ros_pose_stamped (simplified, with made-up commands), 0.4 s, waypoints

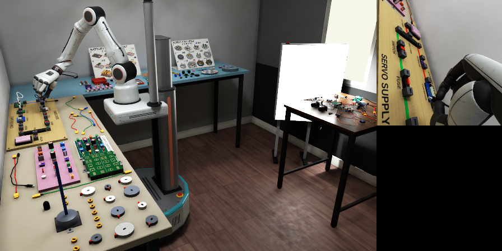R 528 -246 951, 48 4 -87, 53 78 32, 0, tips 23 54 155, 27 77 157, 9 64 89, -15 61 80, -31 59 72. Base. Camera 519 1767 1516, -41 -83 -39, -89 45 -2
pose: {position: {x: 0.5281, y: -0.2455, z: 0.9507}, orientation: {x: 0.314, y: 0.916, z: 0.098, w: 0.230}}
gripper: {position: 0.0000}
thumb: {thumb_x: 0.0233, thumb_y: 0.0540, thumb_z: 0.1548}
index: {index_x: 0.0270, index_y: 0.0774, index_z: 0.1573}
middle: {middle_x: 0.0094, middle_y: 0.0636, middle_z: 0.0893}
ring: {ring_x: -0.0147, ring_y: 0.0613, ring_z: 0.0800}
little: {little_x: -0.0315, little_y: 0.0594, little_z: 0.0723}
base: {forward: 0.0000, left: 0.0000, turn_left: 0.000}

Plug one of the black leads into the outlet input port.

pose: {position: {x: 0.5898, y: -0.2652, z: 0.9552}, orientation: {x: 0.165, y: 0.905, z: 0.072, w: 0.386}}
thumb: {thumb_x: 0.0268, thumb_y: 0.0712, thumb_z: 0.1454}
index: {index_x: 0.0298, index_y: 0.0607, index_z: 0.1466}
middle: {middle_x: 0.0094, middle_y: 0.0637, middle_z: 0.0898}
ring: {ring_x: -0.0150, ring_y: 0.0616, ring_z: 0.0798}
little: {little_x: -0.0309, little_y: 0.0594, little_z: 0.0722}
base: {forward: 0.0000, left: -0.0002, turn_left: 0.000}
